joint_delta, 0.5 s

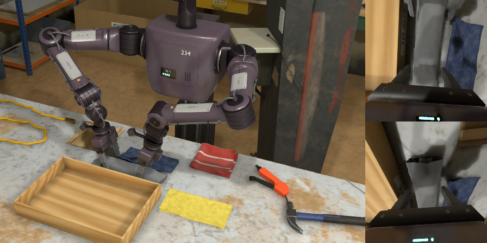R joints 92 66 -121 127 -53 -8 55, 332 -188 49, 0 26 -97, -100 0 0, 80. L joints 83 18 -108 112 -58 -14 -91, 333 -46 49, 0 -26 -97, -100 0 0, 80. Torso joints 746. Base. Camera 1565 563 1114, -80 -30 -53, -37 93 3

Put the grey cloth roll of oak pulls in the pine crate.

R472488493478529485481500 L480497483483522483478500 B500500500
